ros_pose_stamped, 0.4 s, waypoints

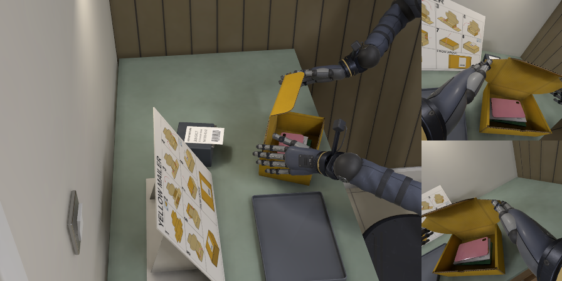R 504 -23 939, 32 79 -52, 93 -38 0, 31, tips 55 104 74, 26 146 93, 5 154 102, -18 145 97, -40 123 85. L 523 223 939, 19 -83 -52, -97 -23 0, 30, tips 56 -104 75, 25 -145 96, 4 -153 102, -18 -145 98, -40 -123 86. Base. Camera 480 1451 2017, 17 -74 -65, -98 -21 -1
right_pose: {position: {x: 0.5041, y: -0.0226, z: 0.9388}, orientation: {x: -0.724, y: -0.488, z: -0.406, w: 0.271}}
right_gripper: {position: 0.0307}
right_thumb: {thumb_x: 0.0548, thumb_y: 0.1042, thumb_z: 0.0743}
right_index: {index_x: 0.0255, index_y: 0.1463, index_z: 0.0934}
right_middle: {middle_x: 0.0046, middle_y: 0.1535, middle_z: 0.1020}
right_ring: {ring_x: -0.0177, ring_y: 0.1452, ring_z: 0.0974}
right_little: {little_x: -0.0397, little_y: 0.1227, little_z: 0.0851}
left_pose: {position: {x: 0.5228, y: 0.2226, z: 0.9394}, orientation: {x: 0.683, y: -0.544, z: 0.383, w: 0.303}}
left_gripper: {position: 0.0303}
left_thumb: {thumb_x: 0.0560, thumb_y: -0.1037, thumb_z: 0.0747}
left_index: {index_x: 0.0249, index_y: -0.1447, index_z: 0.0957}
left_middle: {middle_x: 0.0045, middle_y: -0.1534, middle_z: 0.1018}
left_ring: {ring_x: -0.0176, ring_y: -0.1447, ring_z: 0.0978}
left_little: {little_x: -0.0396, little_y: -0.1226, little_z: 0.0856}
base: {forward: 0.0000, left: 0.0000, turn_left: 0.000}

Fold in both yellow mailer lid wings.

right_pose: {position: {x: 0.4839, y: -0.0053, z: 0.9381}, orientation: {x: -0.720, y: -0.493, z: -0.403, w: 0.274}}
right_gripper: {position: 0.0287}
right_thumb: {thumb_x: 0.0559, thumb_y: 0.1041, thumb_z: 0.0744}
right_index: {index_x: 0.0289, index_y: 0.1408, index_z: 0.0999}
right_middle: {middle_x: 0.0045, middle_y: 0.1532, middle_z: 0.1023}
right_ring: {ring_x: -0.0179, ring_y: 0.1444, ring_z: 0.0970}
right_little: {little_x: -0.0396, little_y: 0.1224, little_z: 0.0847}
left_pose: {position: {x: 0.5004, y: 0.2081, z: 0.9387}, orientation: {x: 0.680, y: -0.548, z: 0.381, w: 0.304}}
left_gripper: {position: 0.0292}
left_thumb: {thumb_x: 0.0559, thumb_y: -0.1038, thumb_z: 0.0746}
left_index: {index_x: 0.0288, index_y: -0.1447, index_z: 0.0947}
left_middle: {middle_x: 0.0045, middle_y: -0.1525, middle_z: 0.1025}
left_ring: {ring_x: -0.0177, ring_y: -0.1449, ring_z: 0.0977}
left_little: {little_x: -0.0396, little_y: -0.1222, little_z: 0.0860}
